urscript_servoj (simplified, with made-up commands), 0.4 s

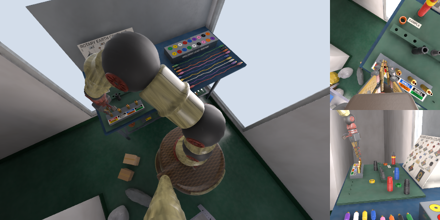R joints -34 11 33 98 3 26 -3, 506 332 980, 16 13 -98, 58 -82 -2, 5. Torso joints 268. Camera 30 167 1736, 36 -20 -91, -48 -88 1
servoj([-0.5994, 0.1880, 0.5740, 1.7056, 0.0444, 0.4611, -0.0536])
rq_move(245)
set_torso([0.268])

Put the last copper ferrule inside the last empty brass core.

servoj([-0.6000, 0.2303, 0.5533, 1.6657, 0.0384, 0.5427, -0.0463])
rq_move(255)
